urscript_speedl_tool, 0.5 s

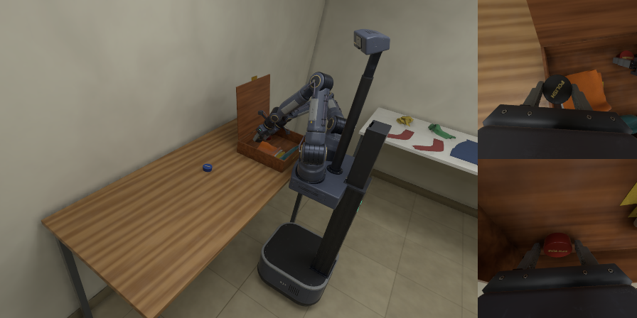R 316 976 1813, -38 89 26, -56 0 -83, 69. L 214 855 1555, -31 89 34, 74 0 67, 54. Base. Camera 1006, 6 55 83, 99 -11 0

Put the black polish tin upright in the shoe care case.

speedl(in_tool([-0.022, -0.010, -0.103, 0.01, 0.02, -0.01]), a=5) # right
rq_move(94) # right
speedl(in_tool([0.002, 0.006, 0.001, 0.00, 0.00, 0.00]), a=5) # left
rq_move(140) # left
set_base([0.000, 0.000, 0.000])
